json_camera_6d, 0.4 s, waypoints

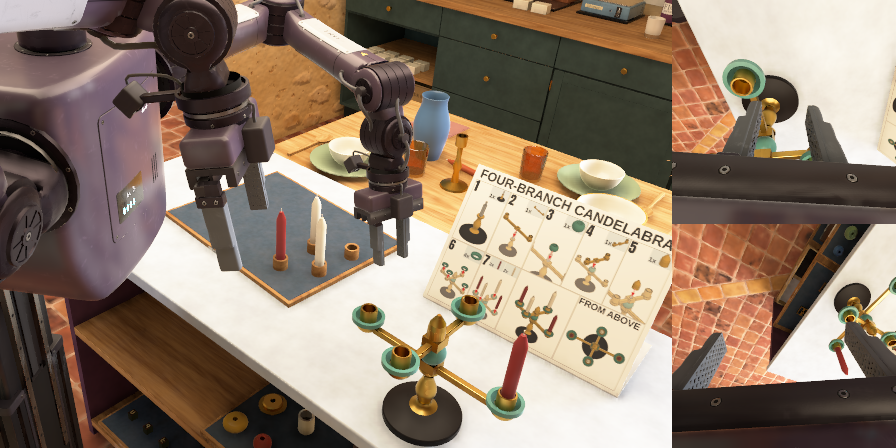R -95 3 695, 13 86 50, 13 -51 85, 110. L 93 51 1142, 6 93 36, 83 -25 50, 40. Base. Camera 866, 6 -85 -52
{"right": {"position": [-0.095, 0.003, 0.695], "rotation": [-0.983, 0.050, 0.179, 0.128, -0.510, 0.850], "gripper": 0.110}, "left": {"position": [0.093, 0.051, 1.142], "rotation": [-0.554, -0.267, 0.789, 0.830, -0.250, 0.498], "gripper": 0.040}, "base": [0.000, 0.000, 0.000]}

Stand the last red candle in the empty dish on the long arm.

{"right": {"position": [-0.095, 0.003, 0.695], "rotation": [-0.983, 0.050, 0.179, 0.129, -0.510, 0.851], "gripper": 0.110}, "left": {"position": [0.014, 0.000, 1.253], "rotation": [-0.557, -0.369, 0.744, 0.830, -0.246, 0.500], "gripper": 0.040}, "base": [0.000, 0.000, 0.000]}
